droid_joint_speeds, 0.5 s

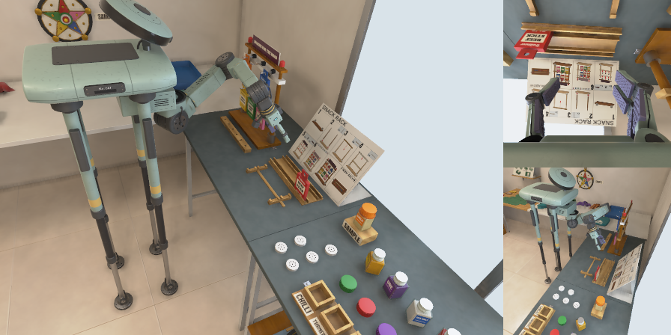R joints -26 115 69 120 90 97 82, 627 -254 1033, 53 -4 -85, 0 100 -4, 90. Torso joints 617. Base. Camera -60 -1222 1772, 39 68 -62, 90 -44 9

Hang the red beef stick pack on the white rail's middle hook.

[0.69, -0.14, 0.43, -0.43, 0.27, 0.00, -0.13, 0.25, -0.001, 0.000, 0.000, 0.000]
